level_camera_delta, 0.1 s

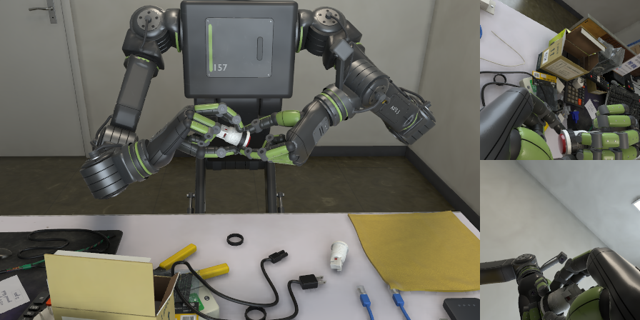R -8 258 649, 97 22 3, 22 -97 11, 25, tips 16 27 124, 24 66 125, 6 67 125, -10 42 56, -22 42 51. L 14 263 646, -95 23 23, 8 -52 85, 15, tips 14 -25 124, 16 -66 125, 7 -45 63, -10 -43 56, -22 -42 51. Camera 499, 0 42 91, 100 -1 0

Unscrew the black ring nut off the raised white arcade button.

R501500501501500500497t500501500i500499500m500499500r500500500l500500500 L499500500499500500485t506475492i503523492m500500500r500500500l500500500
